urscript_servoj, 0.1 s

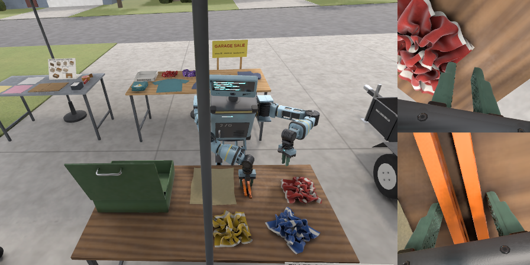R joints 106 -6 -100 60 -93 77 67, 528 76 15, 0 1 -100, -1 100 1, 59. L joints 121 65 -92 114 -93 87 -11, 482 329 170, 14 1 -99, -86 -50 -12, 22. Torso joints 417. Base. Camera 1727 -137 1265, -83 -7 -56, -5 100 -5
servoj([1.8580, -0.0991, -1.7498, 1.0513, -1.6258, 1.3473, 1.1622]) # right
rq_move(118) # right
servoj([2.1121, 1.1269, -1.6024, 1.9849, -1.6224, 1.5228, -0.1864]) # left
rq_move(205) # left
set_torso([0.417])
set_base([0.000, 0.000, 0.0000])

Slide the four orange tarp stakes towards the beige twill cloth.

rq_move(124) # right
set_base([0.000, 0.000, 0.0001])
